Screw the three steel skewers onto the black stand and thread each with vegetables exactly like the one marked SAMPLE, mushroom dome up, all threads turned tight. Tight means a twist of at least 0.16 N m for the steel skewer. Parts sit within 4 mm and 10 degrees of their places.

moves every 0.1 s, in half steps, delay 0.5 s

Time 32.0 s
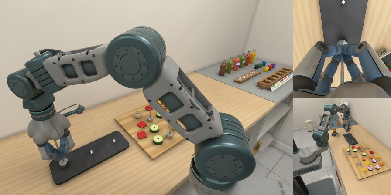C531 R427611344499600500477500403000t500491657i509500657m500508657r492500657e495525327

R501498496500612500500
R501498498500610500500
R501498498500610500500
R501498496500612500500
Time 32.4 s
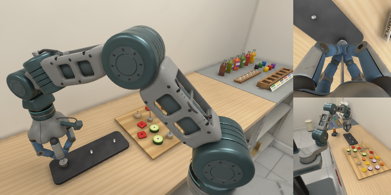C531 R427611344500600500412500452000t500491657i509500657m500509657r492500657e493525325

R501498498500612500500
R501498498500612500500i467499475m500469477r533499475
R501498498500612500500i467499475r533499475
R501498498500612500500i467499475r533499475
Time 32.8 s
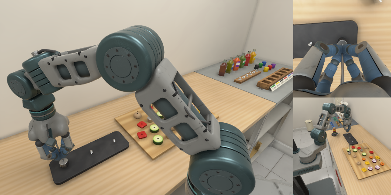C531 R427611344500600500405500532000t500491657i509500657m500509657r492500657e492524321

R501498498500612500500t500522486i467499475r533499475
R501498498500612500500i467499475r533499475
R501498498502612501500i467498475r533498475
R501498498502612501500i467498474r533498474
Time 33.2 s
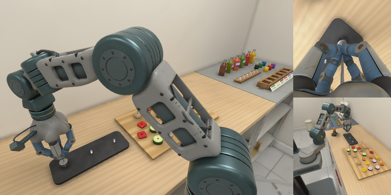C531 R427611344500600500460500592000t500491657i509500657m500509657r492500657e491524319

R501498498500612500500i467498474r533498474
R500498500500608500500i467498474r532498474
R501498498500592500500i467498474r532498474
R501498498500568500500t500517490i474499482m500476484r526499482
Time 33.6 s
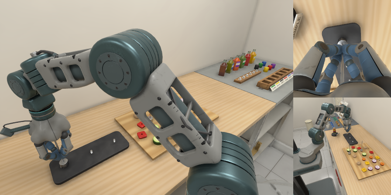C531 R427611344500600500541500591000t500491657i509500657m500509657r492500657e491525317

R500498500500514500500t500506497i490499495m500491495r509499495
R500498500500458500500t500499500i501500500m500501500r499500500
R500498500500418500500t500497500i503500500m500503500r497500500
R500498500500398500500t500495499i505500499m500505499r495500499
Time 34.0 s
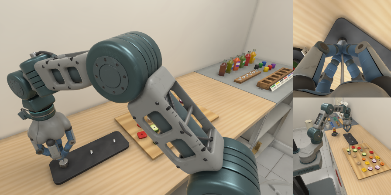C531 R427611344500600500595500532000t500491657i509500657m500508657r492500657e490526315

R500500500499390502500t500490499i509500499m500509499r489500499
R502500501499388502500t500492500m500509500r491500500
R502500501500388500500i504500501m500506501
R500500500500388500500t500499501m500502501
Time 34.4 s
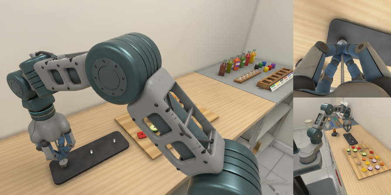C531 R427611344500600500598500518001t500490657i511500658m500510657r491500658e490526315

R500500500500388500500
R499500502500388500500
R500500500500388500500i500500499e500500504
R500500500500388500500
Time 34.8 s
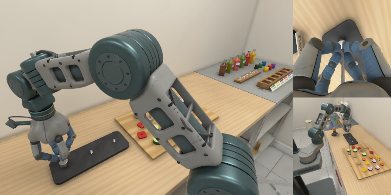C531 R427611343500600500556500583017t500481657i519500657m500518657r482500657e491525317

R501498498500390500500
R501500503500390500500
R501500503500388500500
R500500500501388498500
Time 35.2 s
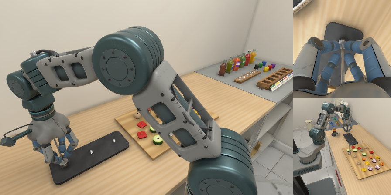C531 R427611343500600500476500597021t500480658i519500658m500520658r480500657e492524319

R501500498501388498500
R500500500500388500500
R500500500500388500500
R500498500500390500500
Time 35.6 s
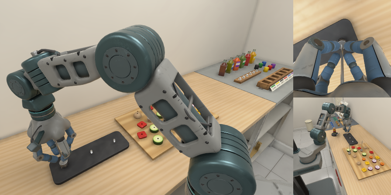C531 R427611344500600500412500548021t500480658i519500657m500520658r480500657e492524321

R500500500500390500500
R500500500500388500500
R500500500500388500500
R500500500500388500500
